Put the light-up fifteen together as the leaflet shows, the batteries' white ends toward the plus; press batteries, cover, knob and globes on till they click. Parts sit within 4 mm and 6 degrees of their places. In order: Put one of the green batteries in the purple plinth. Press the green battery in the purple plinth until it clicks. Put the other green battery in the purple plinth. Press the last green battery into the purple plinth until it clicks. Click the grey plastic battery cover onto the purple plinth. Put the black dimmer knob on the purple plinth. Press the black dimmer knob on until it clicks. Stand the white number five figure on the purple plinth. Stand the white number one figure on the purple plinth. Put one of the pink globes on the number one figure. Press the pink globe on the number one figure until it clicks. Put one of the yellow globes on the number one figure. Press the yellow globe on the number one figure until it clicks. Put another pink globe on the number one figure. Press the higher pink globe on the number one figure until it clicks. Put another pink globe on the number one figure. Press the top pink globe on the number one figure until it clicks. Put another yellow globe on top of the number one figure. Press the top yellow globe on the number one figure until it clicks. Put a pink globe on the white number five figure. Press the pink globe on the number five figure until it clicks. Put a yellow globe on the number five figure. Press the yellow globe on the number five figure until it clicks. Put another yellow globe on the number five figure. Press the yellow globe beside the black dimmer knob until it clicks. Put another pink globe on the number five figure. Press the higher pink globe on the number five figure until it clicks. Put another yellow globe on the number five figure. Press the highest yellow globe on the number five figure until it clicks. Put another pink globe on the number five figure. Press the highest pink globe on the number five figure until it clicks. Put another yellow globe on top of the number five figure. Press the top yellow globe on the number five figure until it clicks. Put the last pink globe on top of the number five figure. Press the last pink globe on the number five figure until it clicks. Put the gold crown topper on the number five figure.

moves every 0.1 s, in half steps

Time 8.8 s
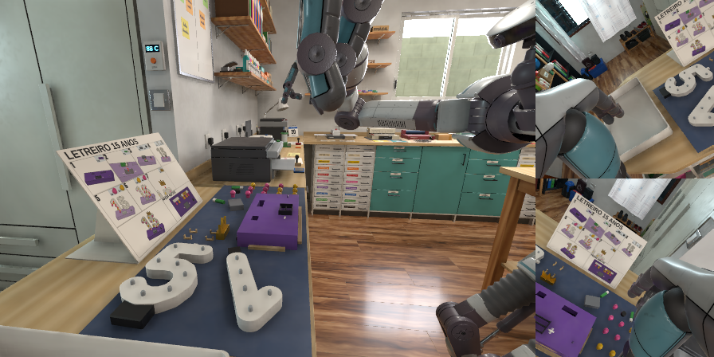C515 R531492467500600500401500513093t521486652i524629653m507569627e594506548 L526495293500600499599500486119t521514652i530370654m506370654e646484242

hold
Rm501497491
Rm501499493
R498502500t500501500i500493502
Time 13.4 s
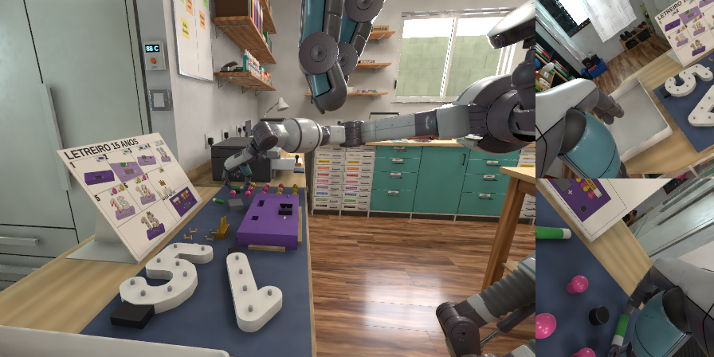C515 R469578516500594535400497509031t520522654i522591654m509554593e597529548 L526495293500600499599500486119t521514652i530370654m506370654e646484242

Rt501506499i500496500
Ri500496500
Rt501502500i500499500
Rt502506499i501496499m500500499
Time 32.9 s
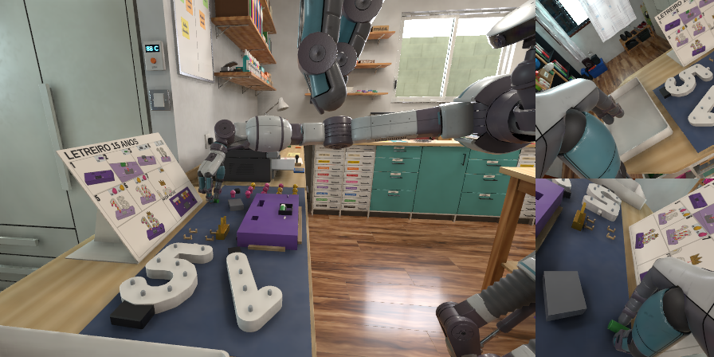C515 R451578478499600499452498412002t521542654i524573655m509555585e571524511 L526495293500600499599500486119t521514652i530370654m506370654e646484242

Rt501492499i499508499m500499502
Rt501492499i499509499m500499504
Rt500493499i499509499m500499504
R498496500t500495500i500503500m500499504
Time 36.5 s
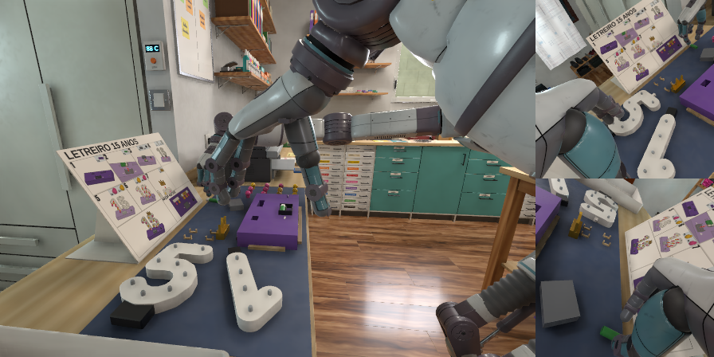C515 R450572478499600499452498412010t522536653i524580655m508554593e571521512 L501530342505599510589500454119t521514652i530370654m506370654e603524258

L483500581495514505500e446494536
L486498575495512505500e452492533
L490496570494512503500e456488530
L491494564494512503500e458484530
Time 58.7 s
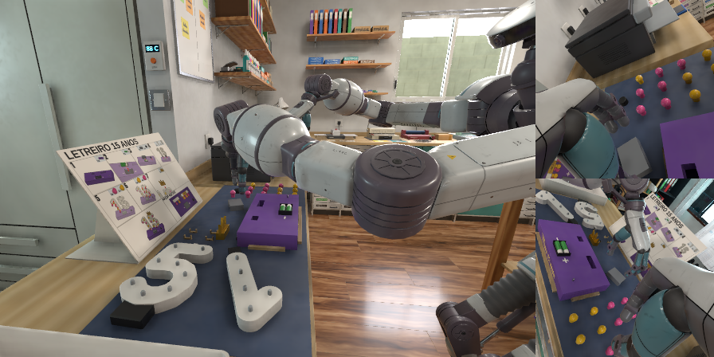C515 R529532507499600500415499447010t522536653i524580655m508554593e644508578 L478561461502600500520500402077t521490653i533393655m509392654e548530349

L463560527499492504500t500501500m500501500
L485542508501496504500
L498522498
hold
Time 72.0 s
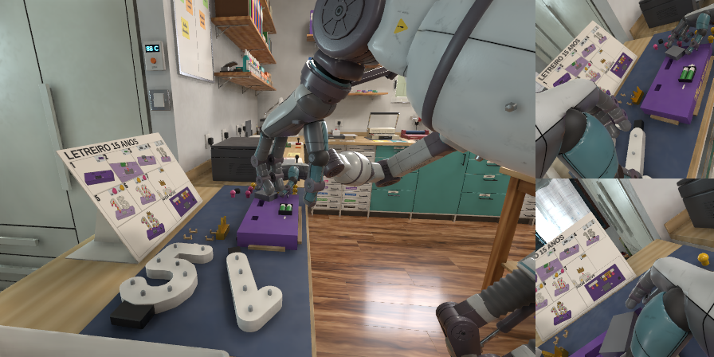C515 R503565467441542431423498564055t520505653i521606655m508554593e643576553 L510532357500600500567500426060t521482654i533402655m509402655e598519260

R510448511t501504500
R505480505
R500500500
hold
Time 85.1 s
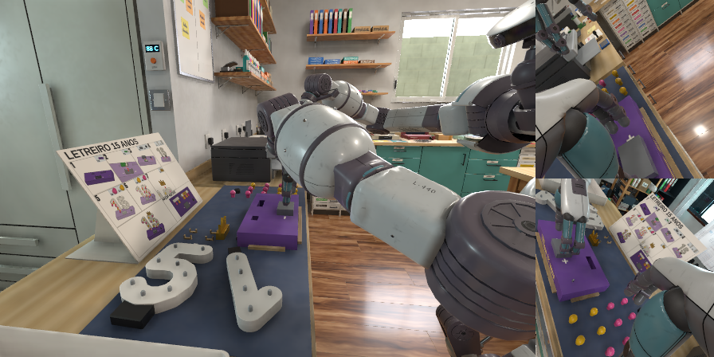C515 R529532506499600500415499447119t521487652i533630654m509626655e641516577 L515559431497600500484499401077t521491653i534394655m509393654e560538312

Rm500504500
R492506499500506502500t500503501i500493501m500496500 L500496488500496500500
R474514500500516502500t500506501i500490501m500490500 L497486464500488500500
R459524498500526500500t500510501i500488501m500488500 L495476434500476500500e526482438
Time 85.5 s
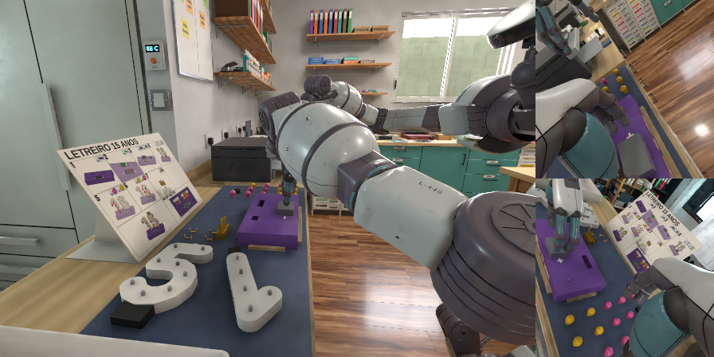C515 R527534507498600500413498451114t521489653i534623655m509624654e640517576 L515558428497600500488499401077t521490653i534394655m509393654e561537309

R447528495500532502500t500511501i500490500m500489500 L492466404502466498500e540474412
R435534497500540502500t500511500i500490500m500490500 L492460388502462498500e551472402
R425540496500546502500t500511500i500489500m500489500 L492456384502460498500e557472403
R419544497501550504500t500511500i500489500m500489500 L490458386500458498500e560470409
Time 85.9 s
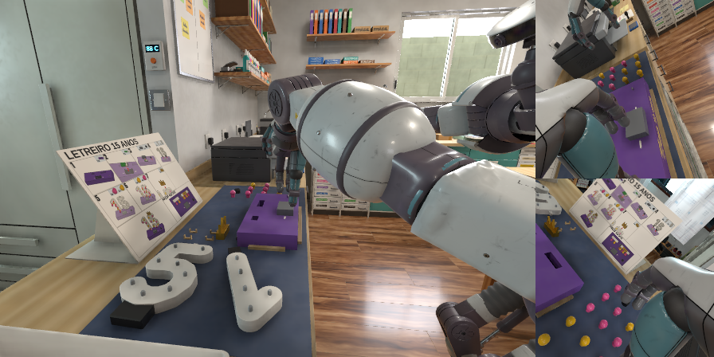C515 R513541506499600500403499478087t521503653i534610655m509611655e631520572 L514550406498600500515500401077t521490653i534394655m509393654e571531289

R417546498503552504500t500511500i500489500m500489500 L490460386500458498500e563468414
R415546498503552504500t500511500i500489500m500489500 L490458386500458500500
R417546496503552504500t500510500i500489500m500489500 L492458386500458500500
R417546496503554506500t500510500i500489500m500489500e424520448 L492458386500460498500
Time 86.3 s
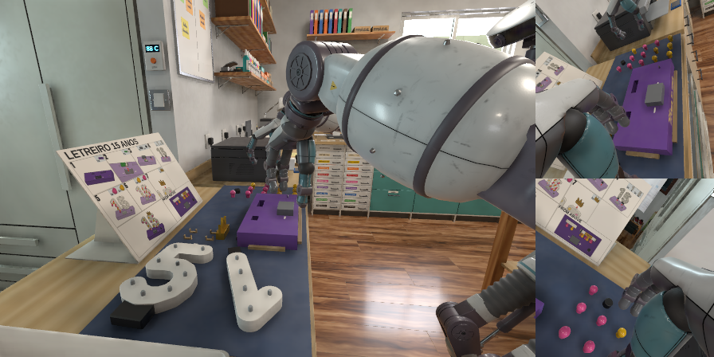C515 R498550506498600501401498511064t521514653i534598655m509599655e616525563 L512542384498600500542500409077t521490653i534394655m509393654e585525272

R417544498503554506500t500509500i500489500m500489500e423516442 L490458386500462498500
R417544500503550504500t500509500i500494500m500495500e425518438 L492462398500468498500
R421548497503542504500t500510500i500495500m500495500e431518437 L495470422500478500500
R433550497503534504500t500501499 L495484452500488500500
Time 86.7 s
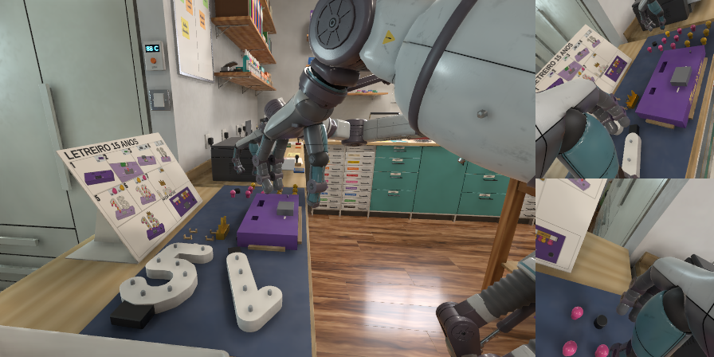C515 R479561505497600502413497549040t521527653i534586655m509588655e600529551 L510533360499600500565500424077t521490653i534394655m509393654e597519261

R445544500503526504500t500499500m500499500 L497492480
R464540501502518502500t500501500m500499500 L499500496
R480536501t500501500i500499500
R492526501502504502500t501506499i500497499m500496499
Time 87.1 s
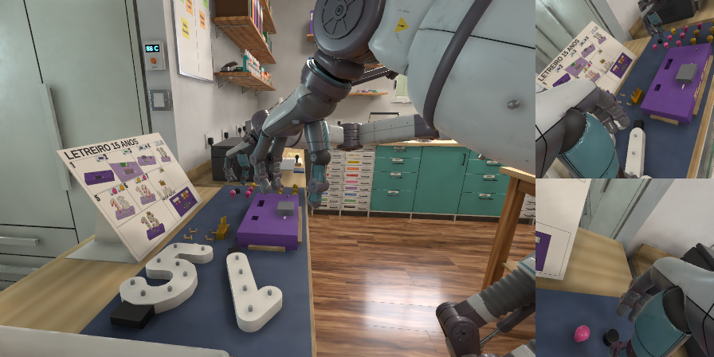C515 R470570505497600503421496561037t521528653i534584655m509585655e594532543 L510532357499600500566500425077t521490653i534394655m509393654e599518260

Rt500503500i500500499m500499500
Rt500503500i500499500m500499500
Rt500506499i500498500m500498499
R500502500t500500501i500501500m500501500
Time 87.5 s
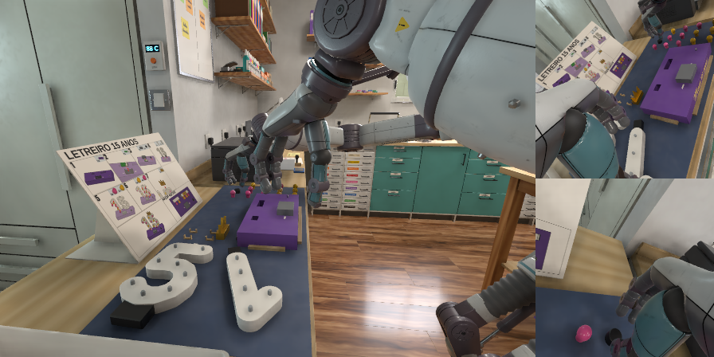C515 R470571505497600504421495561031t522532653i534583654m509583654e593533542 L510532357499600500566500425077t521490653i534394655m509393654e599518260

Rt500499500i500502500
hold
Rt500499500
R500502500
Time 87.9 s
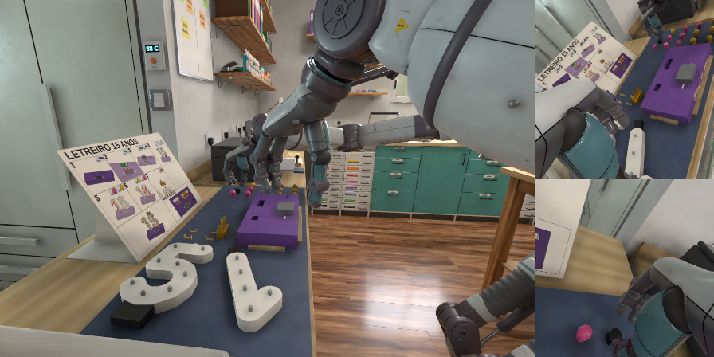C515 R470571505497600504421495561033t521531653i534585654m509584654e594533542 L510532357499600500566500425077t521490653i534394655m509393654e598518260

hold
hold
hold
R502514500498500500500
R504528497
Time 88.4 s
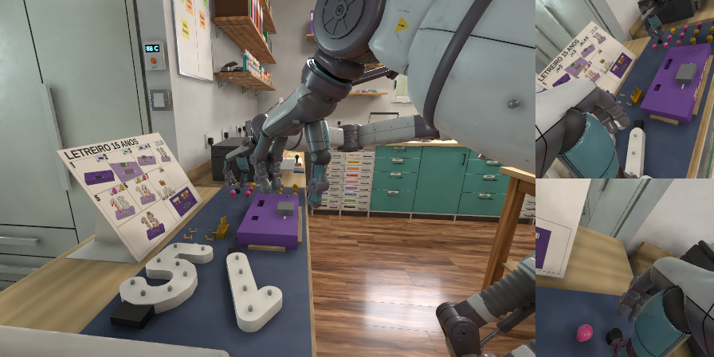C515 R470572505496600503421495561033t521531653i534585654m509585654e594534543 L510532357499600500566500425077t521490653i534394655m509393654e598518260

R504534499
R500528500e504506501
R500518500
hold
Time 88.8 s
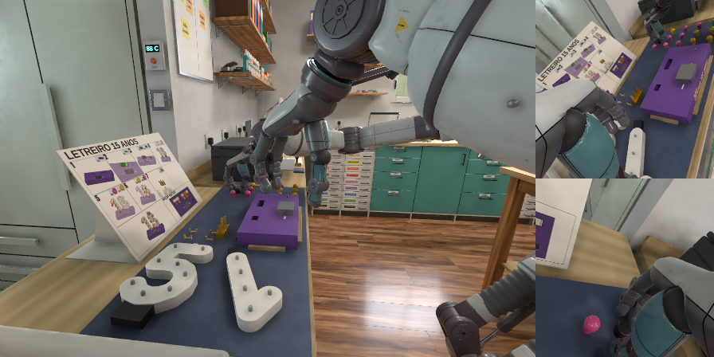C515 R470578505496600503421495561033t521531653i534585654m509585654e595536543 L510532357499600500566500425077t521490653i534394655m509393654e598518260

L500500500
hold
Rt500502500i500499500m500499500
Rt500505500i500496500m500495500
R500500500
Rt500505500i500496500m500495500
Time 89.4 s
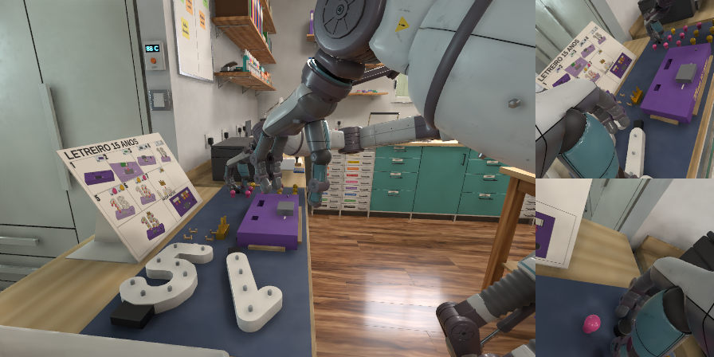C515 R471578505497600503421496562026t521535653i534582654m509581654e595536543 L510532357499600500566500425077t521490653i534394655m509393654e598518260

Rt500504500i500496500m500495500
Rt500504500i500496500m500495500
Rt500505500i500496500m500495500
Rt500502500i500496500m500498500
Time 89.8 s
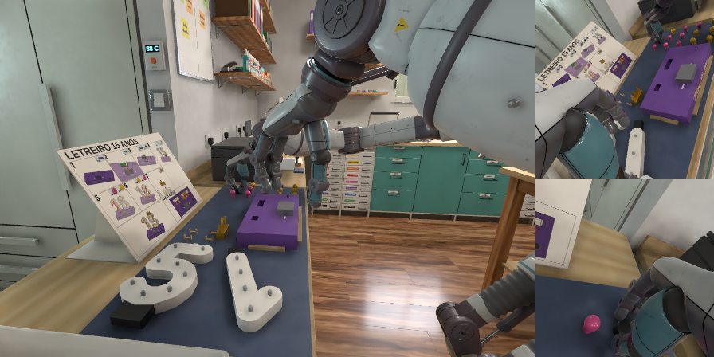C515 R471578505496600503421495562018t522538654i534577654m509576655e595536543 L510532357499600500566500425077t521490653i534394655m509393654e598518260

Rt500499500i500496500m500501500
Rt500502499i499500500m500499499
R500498500t500508498i499499499m500496498
R500488500t501513497i499497499m500494498
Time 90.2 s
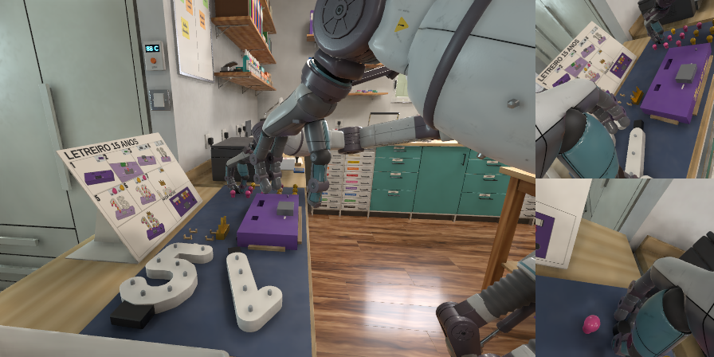C515 R471578505496600503421495562017t521539653i533576655m509576654e595536543 L510532357499600500566500425077t521490653i534394655m509393654e598518260

R502472498500498500500
R516452486500490500500
R536440469500480500500i500495498
R565450442500466500500m499494498e532482538
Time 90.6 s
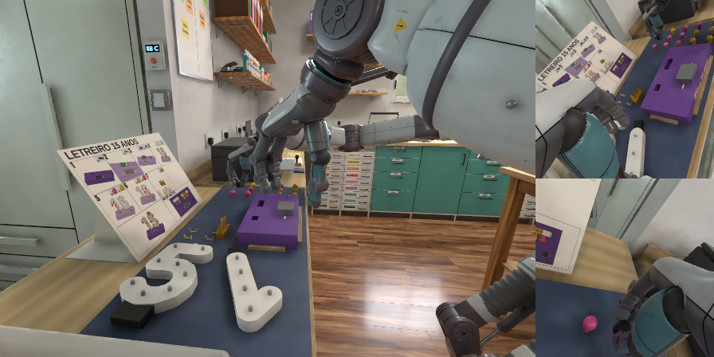C515 R474569502496600503417495556015t522541653i533576655m509576655e596533545 L510532357499600500566500425077t521490653i534394655m509393654e598518260

R588470421502454498500t501511497i499494498m499493497e543490544
R599482411502446498500t501513496e547494544
R600482409500442498500t501514496i499494498m500492497
R602482409498442498500
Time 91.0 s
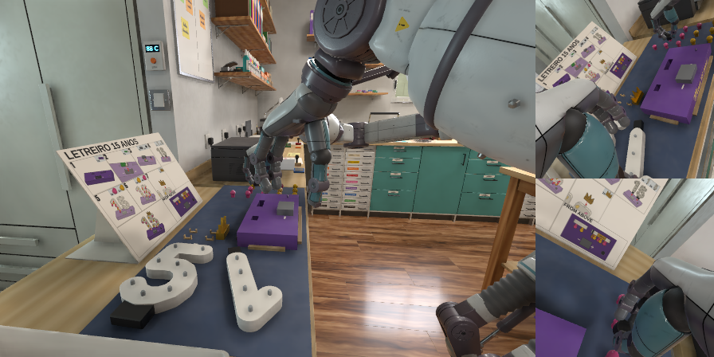C515 R493563484494600503402494521014t522541653i534576654m509575654e605531554 L510532357499600500566500425077t521490653i534394655m509393654e598518260

R602482409497442496500i499493498
R599486411497448496500m500493497e525494521
R589492419497458496500e518494516
R559510445497474496500
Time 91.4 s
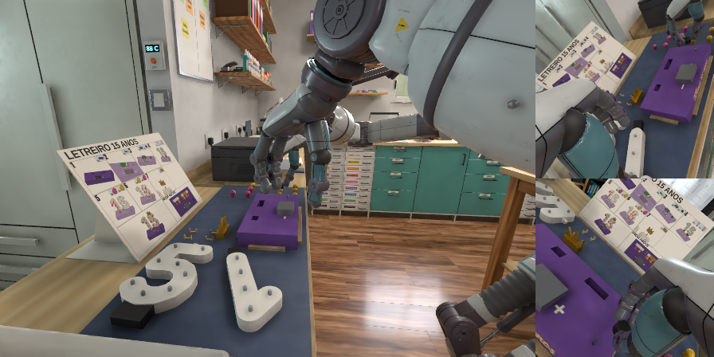C515 R512560467494600501401494487014t522541653i534575654m509575654e611531559 L510532357499600500566500425077t521490653i534394655m509393654e598518260

R525524476498488498500
R505522495
R500510500t500507498i499497499m500497499
Rm500499501
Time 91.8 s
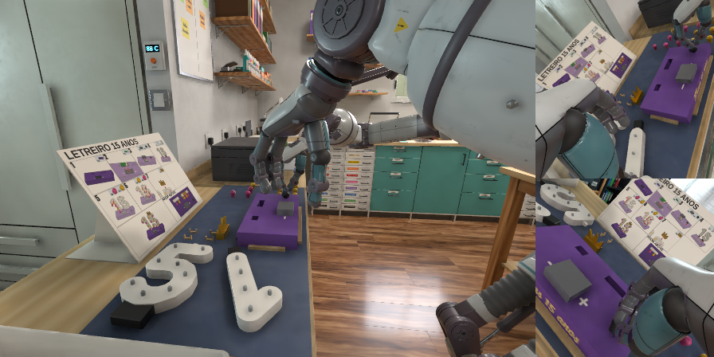C515 R517563462494600500402495479000t523553650i533569652m509568652e612533559 L510532357499600500566500425077t521490653i534394655m509393654e598518260

Rt500499501i500501501m500500501
Rt499495502i501503501m500502501
Rt500496502i501501501m500501501
Rt500498501m500500501
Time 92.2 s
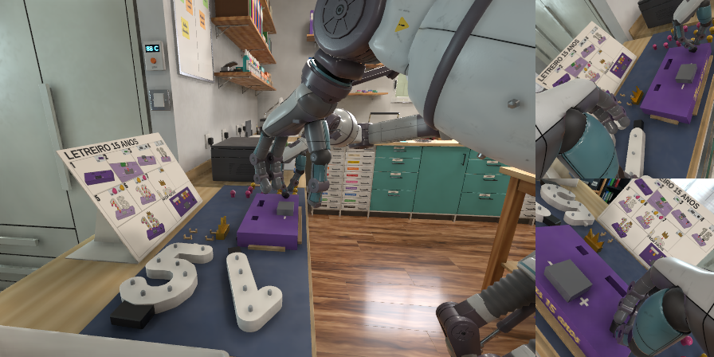C515 R517564462495600500402495479001t522550651i533572653m509570653e612533559 L510532357499600500566500425077t521490653i534394655m509393654e598518260

Rt500501500i500498500m500498500
Rt499498501i500501501m500500501
Rt499500502i500498501m500497501
Ri500498501m500497501
